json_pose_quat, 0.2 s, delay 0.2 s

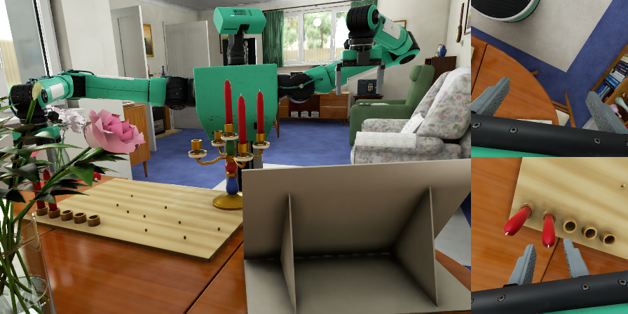R 562 -534 169, 0 0 -100, -20 98 0, 40. L 352 405 344, 0 0 -100, 0 100 0, 110. Base. Camera 1427 134 427, -96 -11 -26, -10 99 -5
{"right": {"position": [0.562, -0.534, 0.169], "rotation": [0.001, 0.101, -0.995, -0.001], "gripper": 0.040}, "left": {"position": [0.352, 0.405, 0.344], "rotation": [0.001, 0.000, -1.000, 0.000], "gripper": 0.110}, "base": [0.000, 0.000, 0.000]}

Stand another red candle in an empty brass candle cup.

{"right": {"position": [0.560, -0.534, 0.131], "rotation": [0.000, 0.101, -0.995, -0.001]}, "left": {"rotation": [0.001, 0.000, -1.000, 0.001]}}
